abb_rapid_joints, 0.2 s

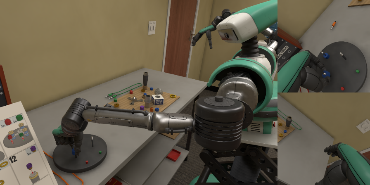R joints 62 119 -16 122 113 -73 21, 395 -376 300, 0 0 -100, 100 0 0, 96, tips 15 -12 123, 21 106 124, 4 106 125, -13 107 122, -28 104 102. L joints 67 98 -62 81 120 -53 -43, 472 589 55, 0 0 -100, -96 29 0, 6, tips 16 -32 124, 16 -61 125, 6 -45 63, -10 -43 56, -22 -42 51. Torso joints 160. Base. Camera 21 890 496, 51 -76 -40, -82 -57 4
T_ROB_R: MoveAbsJ [62.0,118.6,-16.0,121.6,113.0,-73.4,21.3], vmax, fine, tool0;
T_ROB_R: g_MoveTo 96.0;
T_ROB_R: Set_thumb [15.0,-12.0,123.1];
T_ROB_R: Set_index [21.1,105.6,124.2];
T_ROB_R: Set_middle [3.9,106.3,125.3];
T_ROB_R: Set_ring [-12.5,106.7,121.6];
T_ROB_R: Set_little [-28.2,104.3,102.2];
T_ROB_L: MoveAbsJ [67.3,98.1,-62.1,80.9,120.4,-53.3,-42.9], vmax, fine, tool0;
T_ROB_L: g_MoveTo 5.6;
T_ROB_L: Set_thumb [16.3,-32.0,123.8];
T_ROB_L: Set_index [16.1,-60.7,125.3];
T_ROB_L: Set_middle [6.2,-44.7,63.0];
T_ROB_L: Set_ring [-9.8,-42.7,55.7];
T_ROB_L: Set_little [-22.0,-42.1,50.6];
Set_torso [159.8];
Set_base [0.0,0.0,0.0];

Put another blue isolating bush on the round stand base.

T_ROB_L: MoveAbsJ [67.0,98.0,-62.7,80.9,120.8,-52.4,-43.4], vmax, fine, tool0;
T_ROB_L: g_MoveTo 0.0;
T_ROB_L: Set_thumb [17.3,-42.9,120.7];
T_ROB_L: Set_index [17.5,-50.4,122.2];
T_ROB_L: Set_middle [6.1,-44.7,62.9];
T_ROB_L: Set_ring [-9.8,-42.9,55.5];
T_ROB_L: Set_little [-21.7,-42.1,50.5];
Set_base [0.0,-0.1,0.0];
